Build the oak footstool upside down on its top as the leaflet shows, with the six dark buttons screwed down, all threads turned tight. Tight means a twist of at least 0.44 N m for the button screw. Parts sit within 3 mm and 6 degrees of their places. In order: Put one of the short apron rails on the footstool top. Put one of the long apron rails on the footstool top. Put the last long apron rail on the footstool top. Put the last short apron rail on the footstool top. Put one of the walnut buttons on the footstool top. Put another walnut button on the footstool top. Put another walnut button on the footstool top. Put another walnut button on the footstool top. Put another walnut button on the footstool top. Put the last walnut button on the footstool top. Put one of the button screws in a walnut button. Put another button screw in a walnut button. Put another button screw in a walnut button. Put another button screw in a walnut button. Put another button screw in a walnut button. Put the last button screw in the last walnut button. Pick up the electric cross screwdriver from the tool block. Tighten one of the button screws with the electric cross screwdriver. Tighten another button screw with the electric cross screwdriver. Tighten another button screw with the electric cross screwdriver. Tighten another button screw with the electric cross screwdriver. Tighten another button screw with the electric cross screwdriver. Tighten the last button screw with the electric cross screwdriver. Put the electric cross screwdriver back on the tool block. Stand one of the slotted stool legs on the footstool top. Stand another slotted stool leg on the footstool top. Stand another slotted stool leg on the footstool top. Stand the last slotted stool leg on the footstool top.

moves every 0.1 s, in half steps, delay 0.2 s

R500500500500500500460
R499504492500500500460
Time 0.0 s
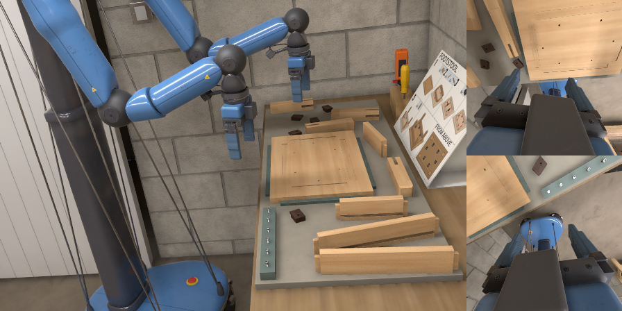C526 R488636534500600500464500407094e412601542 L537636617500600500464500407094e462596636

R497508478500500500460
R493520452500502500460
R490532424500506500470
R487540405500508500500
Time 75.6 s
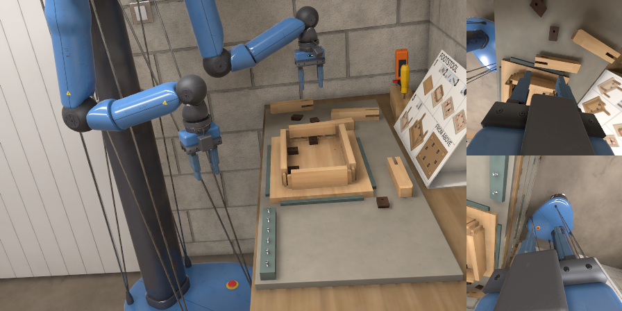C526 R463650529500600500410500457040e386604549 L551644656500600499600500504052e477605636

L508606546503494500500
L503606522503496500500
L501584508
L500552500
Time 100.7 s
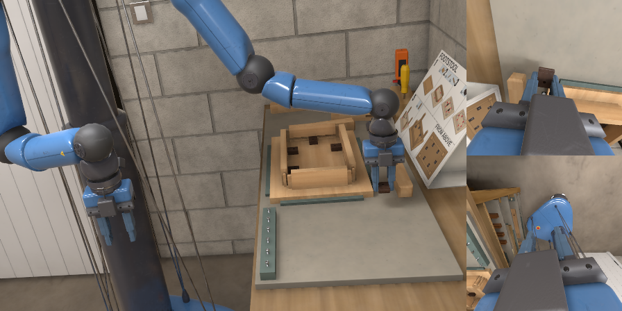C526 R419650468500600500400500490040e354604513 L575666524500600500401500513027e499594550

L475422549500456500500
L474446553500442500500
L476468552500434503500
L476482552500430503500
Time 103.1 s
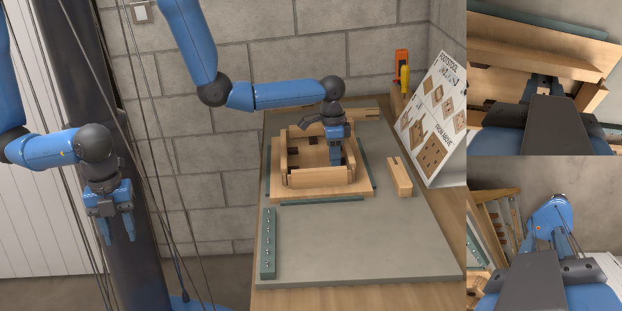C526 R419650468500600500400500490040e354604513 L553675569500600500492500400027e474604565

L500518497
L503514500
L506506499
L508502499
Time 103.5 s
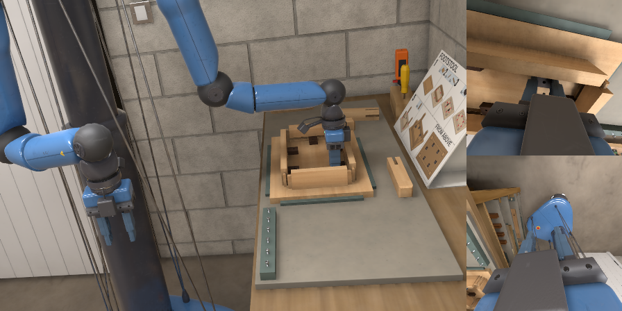C526 R419650468500600500400500490040e354604513 L553678569500600500491500400027e475604565

L511500498
L511500498
hold
L503502500
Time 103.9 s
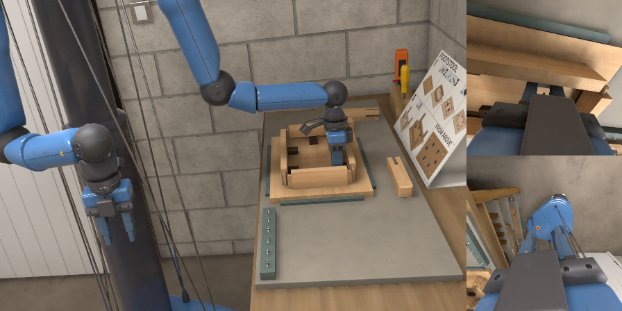C526 R419650468500600500400500490040e354604513 L555679569500600500491500400027e477603565

hold
hold
L500500500500500500513
hold
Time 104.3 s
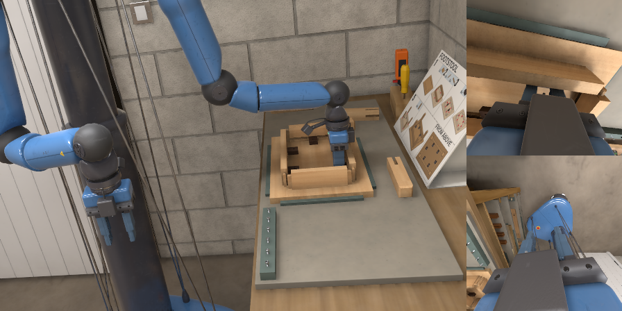C526 R419650468500600500400500490040e354604513 L555679568500600500491500400027e477603565

hold
hold
hold
L502500501
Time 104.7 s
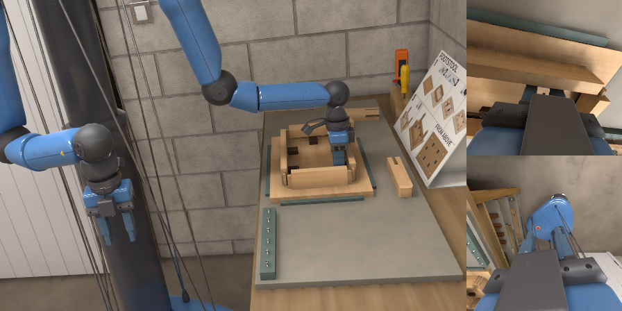C526 R419650468500600500400500490040e354604513 L555679568500600500491500400031e477603565

hold
hold
hold
L500482500500500500484
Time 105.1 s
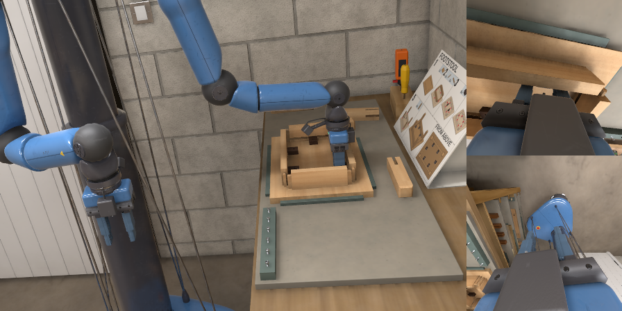C526 R419650468500600500400500490040e354604513 L555679569500600500491500400040e477603565

L495460496
L479436484
L461420468
L436432446
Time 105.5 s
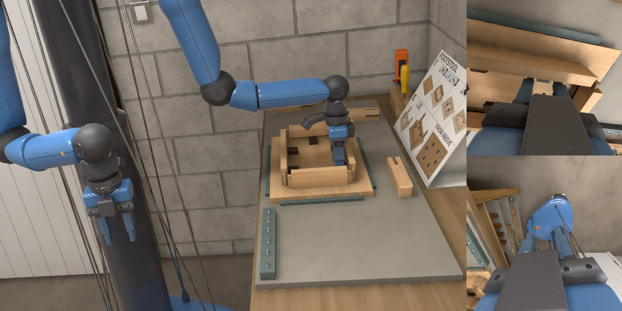C526 R419650468500600500400500490040e354604513 L554670567500600500491500400030e474604565

L415456430
L406476421
L403490419499500502500
L403498419
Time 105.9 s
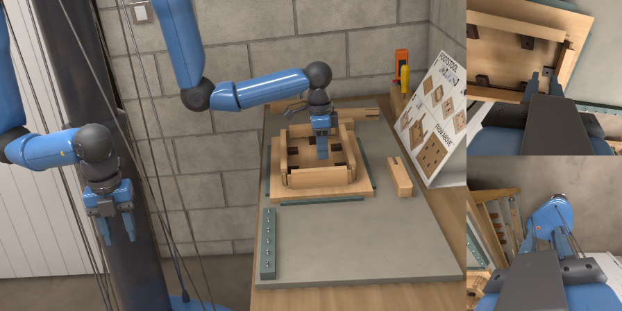C526 R419650468500600500400500490040e354604513 L537659553501600500491500400024e458606564

L402504418
L402510418
L405520420
L414538428
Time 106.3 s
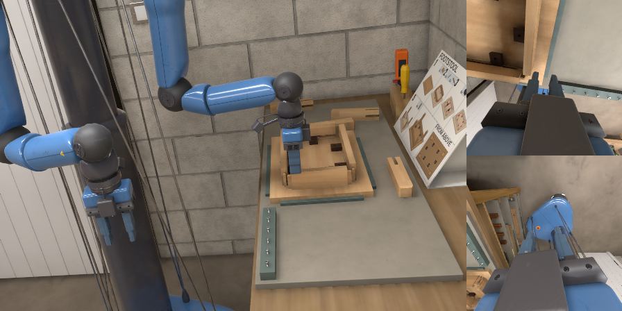C526 R419650468500600500400500490040e354604513 L516660535500600500491500400024e445604571

L426552439
L453552462
L479544484
L494526495
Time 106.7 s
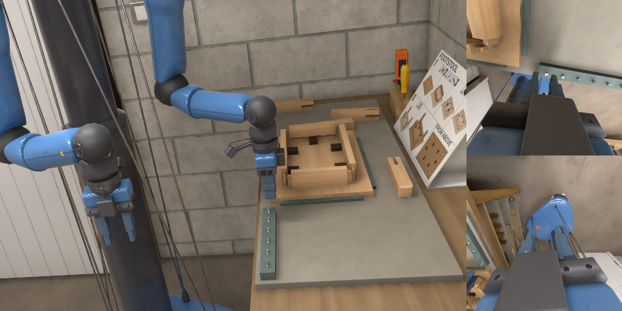C526 R419650468500600500400500490040e354604513 L501669522500600500491500400024e444604578

hold
hold
hold
L499512502499500502500
L499524502
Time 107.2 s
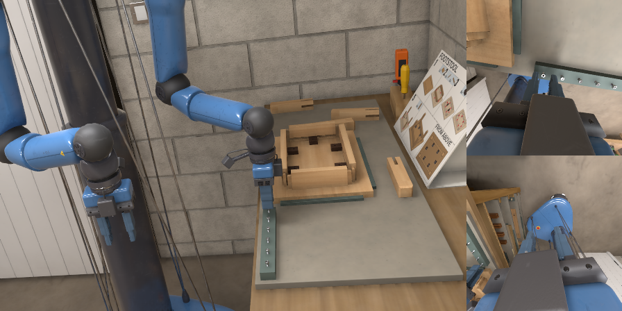C526 R419650468500600500400500490040e354604513 L500672521500600500491500400024e444604578

L500528500
L502526501
L502514501
L500504500
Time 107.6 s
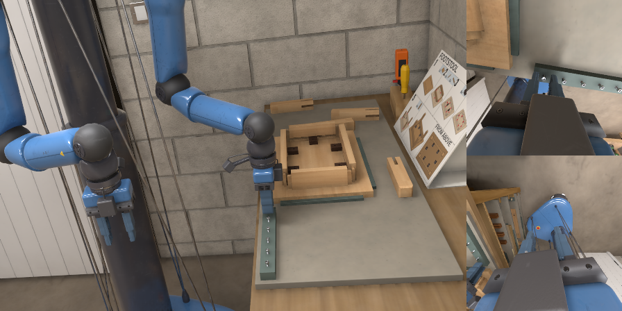C526 R419650468500600500400500490040e354604513 L500678522499600499491499400024e444604577

hold
hold
L500502500500498500476
hold
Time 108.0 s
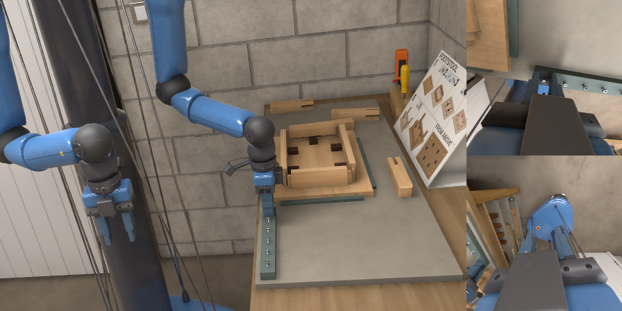C526 R419650468500600500400500490040e354604513 L500678522500600499491499400024e445604577

hold
L498502499
hold
hold
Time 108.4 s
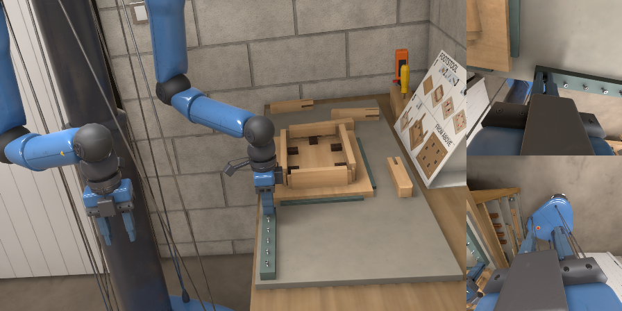C526 R419650468500600500400500490040e354604513 L500678522500600500492500400008e444604577

hold
hold
L498488499
L500468500
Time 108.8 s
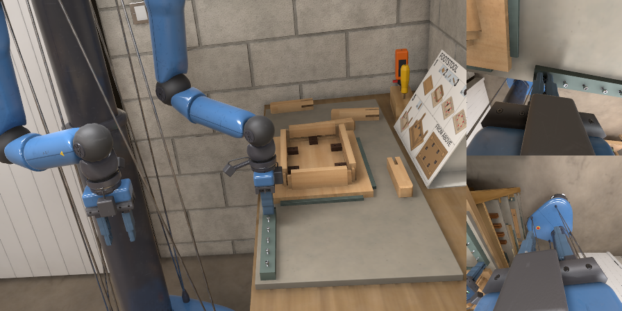C526 R419650468500600500400500490040e354604513 L500678522500600500492500400008e444604577

L508438506
L518416516
L539418535
L561432552
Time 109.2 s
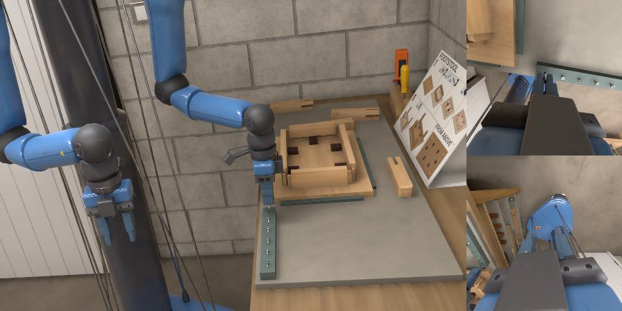C526 R419650468500600500400500490040e354604513 L502666523500600499492499400008e443603578

L579452565
L587472571503500500500
L589486575
L590494576
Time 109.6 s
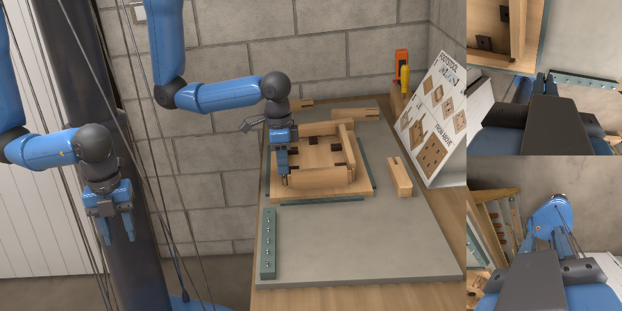C526 R419650468500600500400500490040e354604513 L517655537499600499492499400008e445605570

L590500576504500498500
L589504578
L589512578
L587520574503500500500
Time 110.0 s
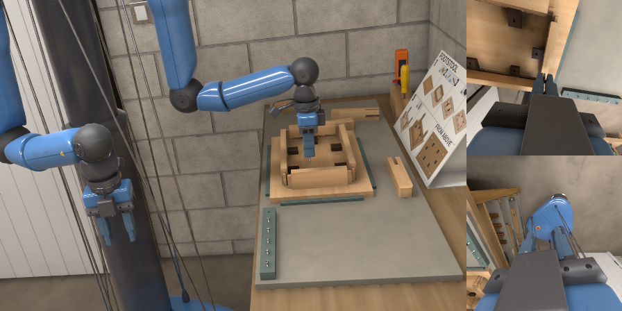C526 R419650468500600500400500490040e354604513 L537654553500600500492500400008e459606564

L577536564
L563550553
L536548532
L513538512
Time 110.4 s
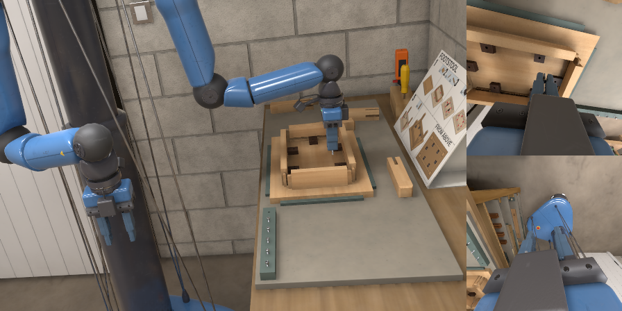C526 R419650468500600500400500490040e354604513 L554662567499600501492501400008e474604565

L503520502
hold
hold
hold
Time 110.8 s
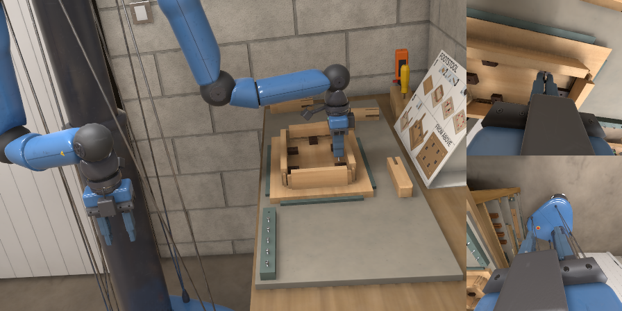C526 R419650468500600500400500490040e354604513 L555667569500600501492501400008e476604565

hold
L500508500500498500500
L500514497
L500512497
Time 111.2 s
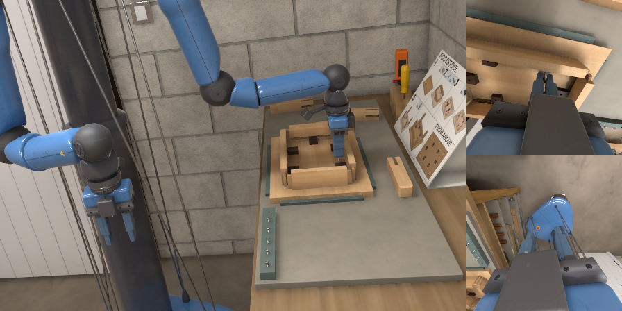C526 R419650468500600500400500490040e354604513 L555668569500600501492501400008e476604565

L498510499
L500510500
L500512500
hold
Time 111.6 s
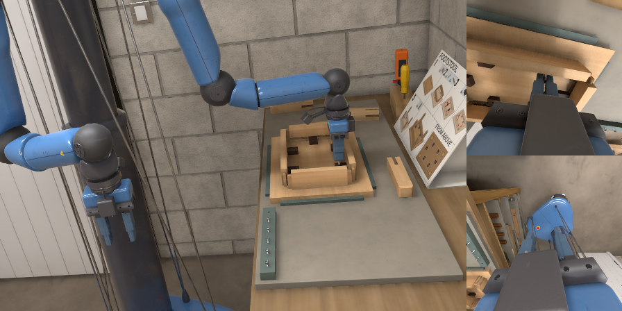C526 R419650468500600500400500490040e354604513 L555671568500600501492501400008e476604565

L500502500
hold
hold
L500504500
L499508502
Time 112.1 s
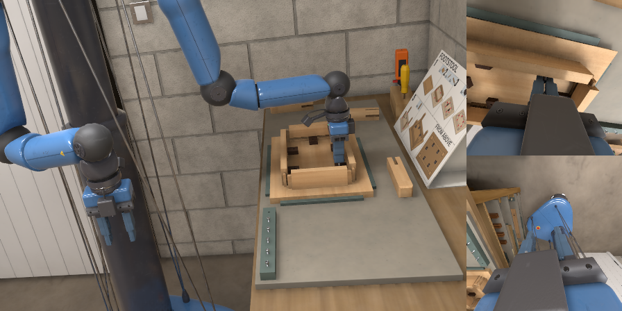C526 R419650468500600500400500490040e354604513 L555672568500600501492501400008e476604565

L499508502
L500508500
L500508500
L500508500
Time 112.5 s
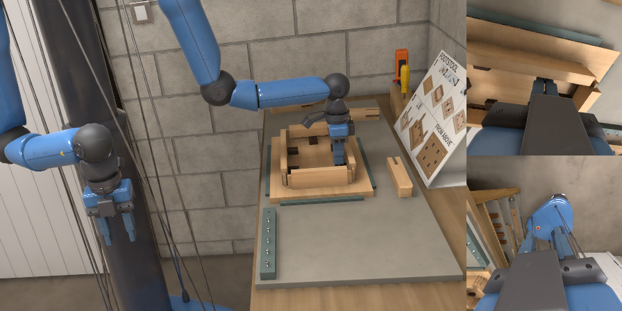C526 R419650468500600500400500490040e354604513 L555674569500600501492501400008e476604565

hold
L500504500
hold
hold
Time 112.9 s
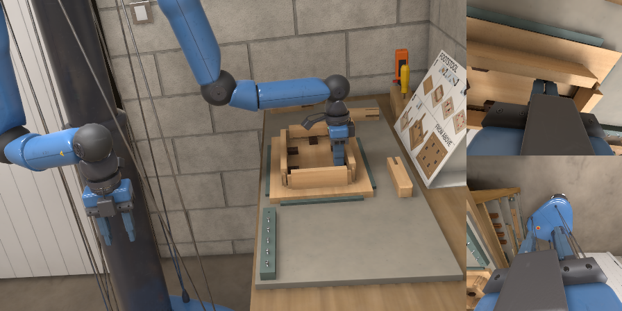C526 R419650468500600500400500490040e354604513 L555674569500600501492501400008e477603565

L500500500
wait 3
L500500500500500500514
hold
hold
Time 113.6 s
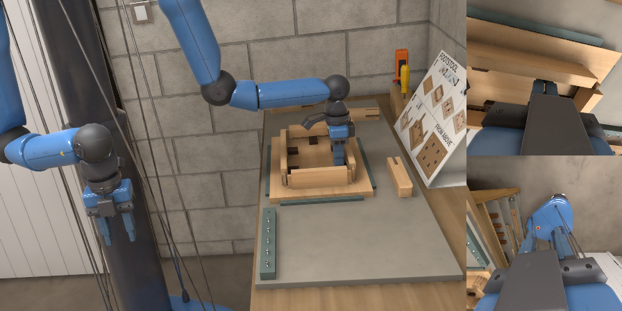C526 R419650468500600500400500490040e354604513 L555674569500600501492501400008e477604565

hold
hold
hold
hold
hold
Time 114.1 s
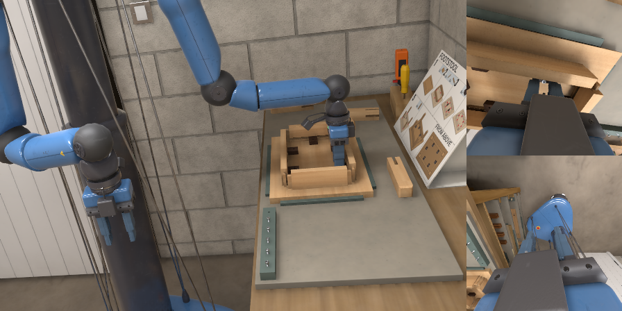C526 R419650468500600500400500490040e354604513 L555674569500600501492501400022e476604565

hold
hold
L502500501
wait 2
L500484500
L495468496500500500503
L480448480
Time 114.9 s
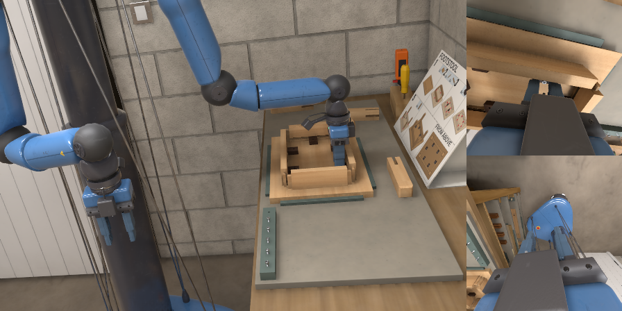C526 R419650468500600500400500490040e354604513 L556673569500600501492501400022e477604565

L463436462
L442448444
L426468426
L417484417
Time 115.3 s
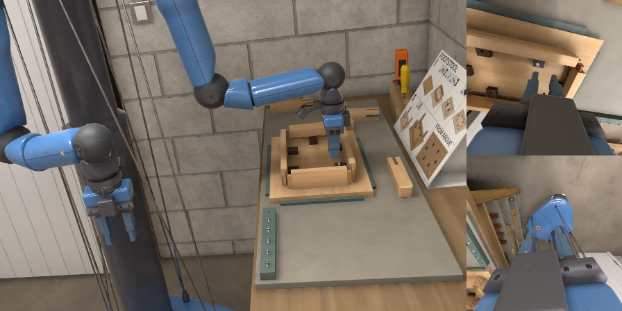C526 R419650468500600500400500490040e354604513 L548661561500600501492501400025e468605564

L416494416
L416498416
L416500416497502500500
L416504416
